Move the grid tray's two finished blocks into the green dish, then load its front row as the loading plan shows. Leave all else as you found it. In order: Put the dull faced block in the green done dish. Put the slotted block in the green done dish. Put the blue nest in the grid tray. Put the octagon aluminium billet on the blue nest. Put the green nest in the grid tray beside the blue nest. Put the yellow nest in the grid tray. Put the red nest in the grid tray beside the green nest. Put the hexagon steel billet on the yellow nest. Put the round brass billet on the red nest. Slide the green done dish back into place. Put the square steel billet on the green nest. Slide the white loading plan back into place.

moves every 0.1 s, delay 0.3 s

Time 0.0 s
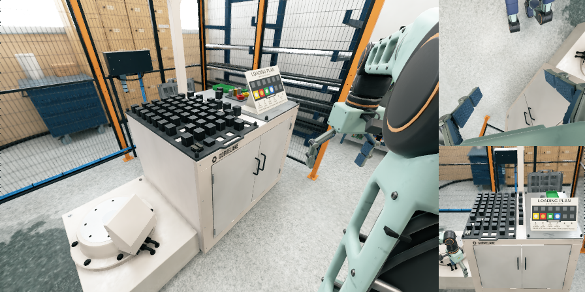C533 R584578348500600500400500496138e540504272

hold
R500499500
R500495500e500495500
R500489500e500489500
R500484500e500483500
R500481500e500480500
R500477500e500479500
R500474500e500480500
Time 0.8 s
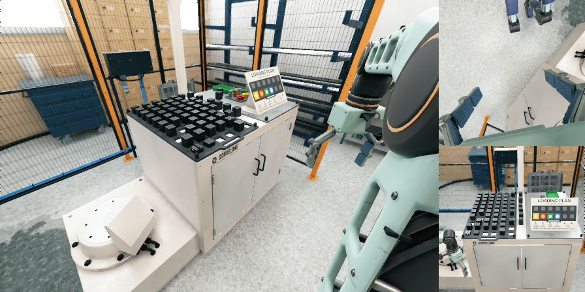C533 R584578348500600500400500496138e540504272

R500477500e500480500
R500480500e500480500
R500481500e500480500
R500479500e500480500
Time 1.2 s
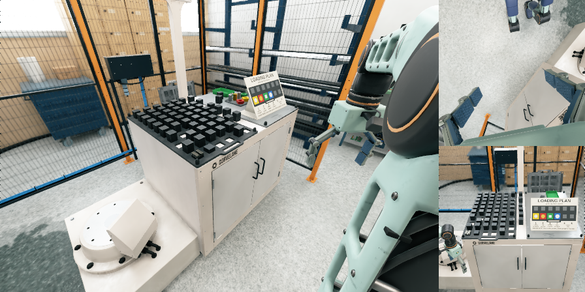C533 R584576348500600501400500496138e540504272

R500480500e500480500
R500481500e500480500
R500481500e500480500
R500479500e500480500
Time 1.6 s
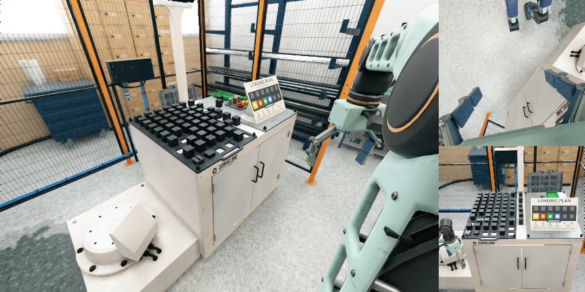C533 R584576348500600501400500496138e540504272

R500480500e500480500
R500480500e500479500
R500480500e500479500
R500480500e500479500
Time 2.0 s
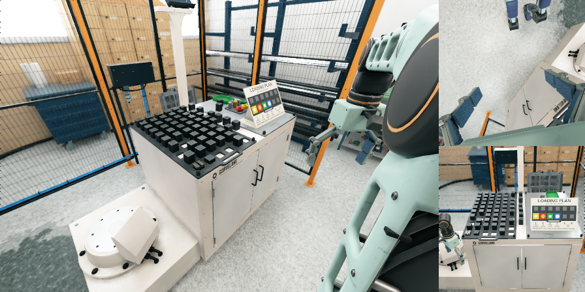C533 R584576348500600500400500496138e540504272

R500479500e500479500
R500479500e500480500
R500479500e500480500
R500481500e500480500
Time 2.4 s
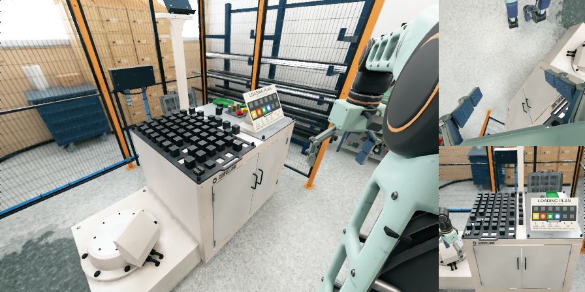C533 R584576348500600500400500496138e540504272

R500481500e500480500
R500482500e500480500
R500485500e500480500
R500490500e500484500
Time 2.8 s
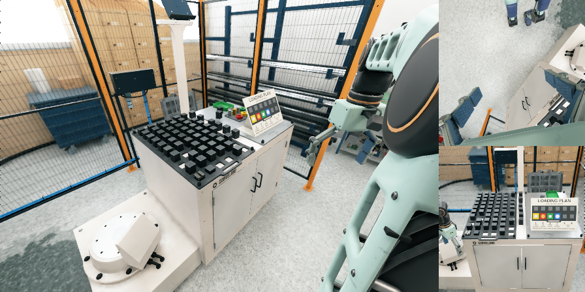C533 R584576348500600500400500496138e540504272

R500495500e500492500
hold
hold
hold
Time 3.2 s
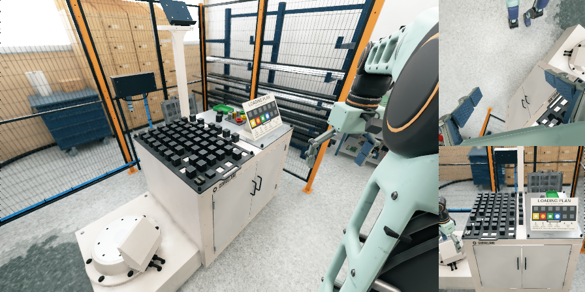C533 R584578348500600500400500496138e540504272

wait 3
B501498501
B503496502
R501500500 B504495502
B505494503
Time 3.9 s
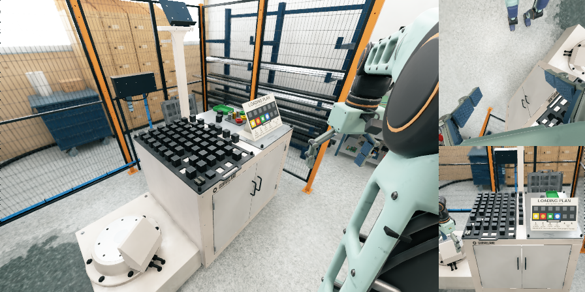C533 R584578348500600500400500496138e540504272

B506492504
B507490505
B509489505
B510487506
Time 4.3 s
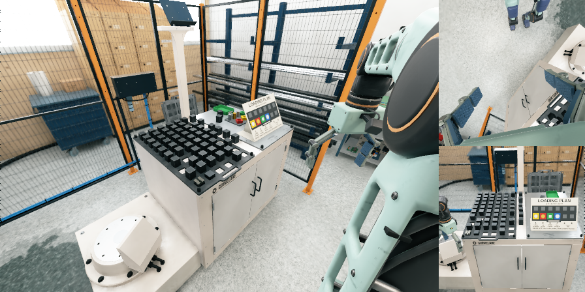C533 R584578348500600500400500496138e540504272

B511486507
B512484507
B513483508
B514481509
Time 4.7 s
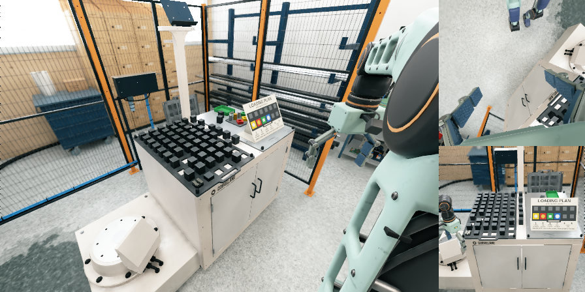C533 R584578348500600500400500496138e540504272

B515480509
B516479510
B517478511
B518476511
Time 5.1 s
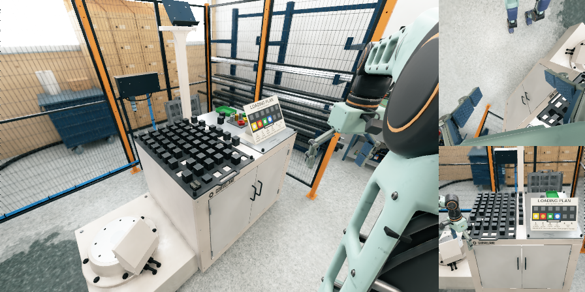C533 R584578348500600500400500496138e540504272

B520475512
B521473513
B521472513
B522471513
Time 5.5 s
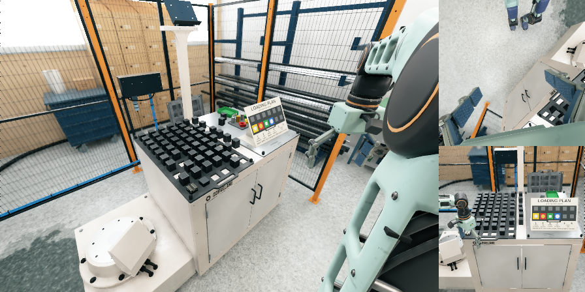C533 R584578348500600500400500496138e540504272

B523471514
B524470515
B524468515
B525467516
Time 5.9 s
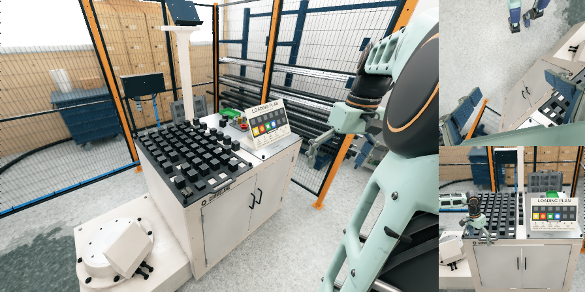C533 R584578348500600500400500496138e540504272

B526466516
B527466516
B528465517
B528464517
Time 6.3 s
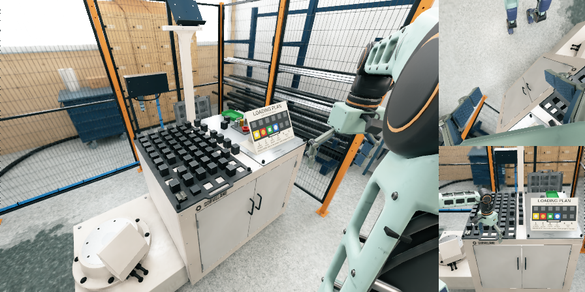C533 R584578348500600500400500496138e540504272

B528463517
B529463518
B529462518
B529462518
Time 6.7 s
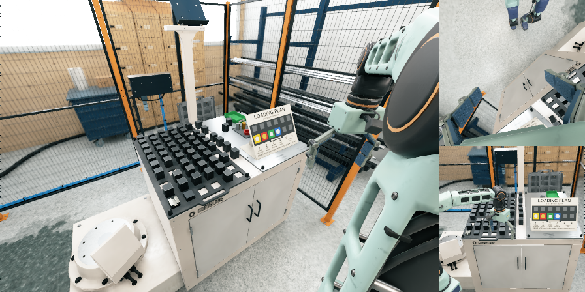C533 R584578348500600500400500496138e540504272

B530462518
R500500500 B531461519
B531460519
B531460519
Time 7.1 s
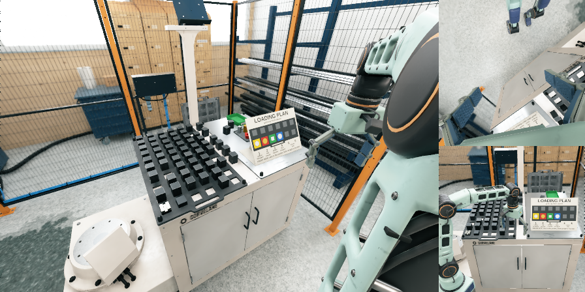C533 R584578348500600500400500496138e540504272

B531460519
B531460519
B531460519
B532460519
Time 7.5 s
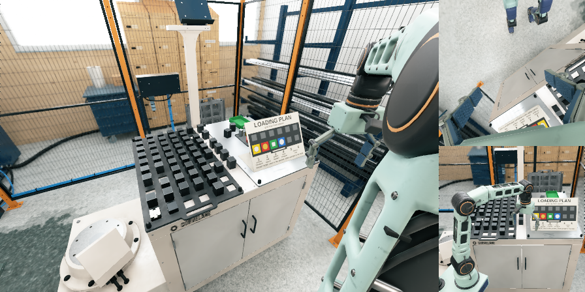C533 R584578348500600500400500496138e540504272

B531460519
B531460519
B531460519
B531460519
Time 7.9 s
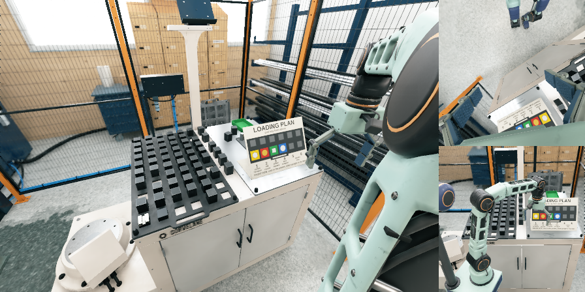C533 R584578348500600500400500496138e540504272

B531461519
B530462519
B530462518
B529462518
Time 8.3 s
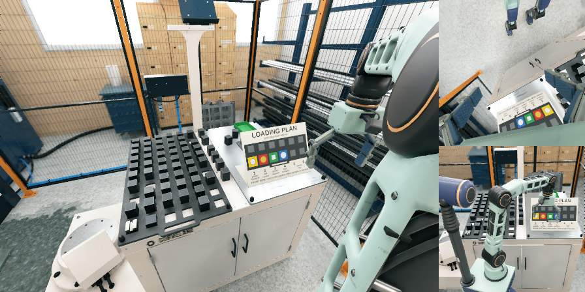C533 R584578348500600500400500496138e540504272

B529462518
B529463518
B528464517
B527465517
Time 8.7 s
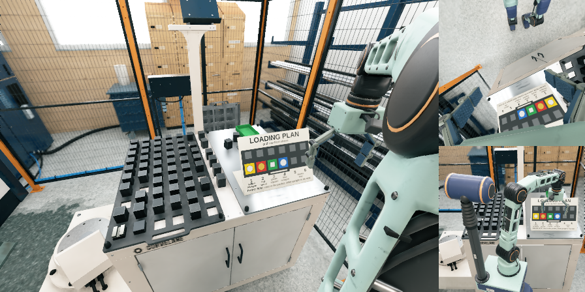C533 R584578348500600500400500496138e540504272

B527465516
B527466516
B526466516
B525467516
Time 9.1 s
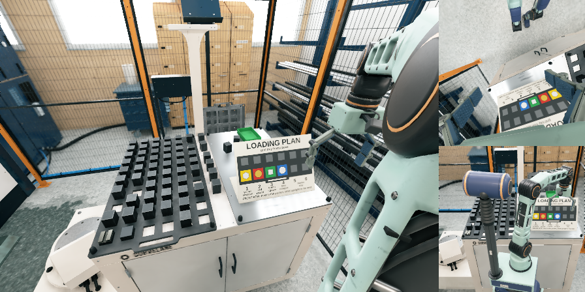C533 R584578348500600500400500496138e540504272

B524468515
B523470514
B523471514
B522472514
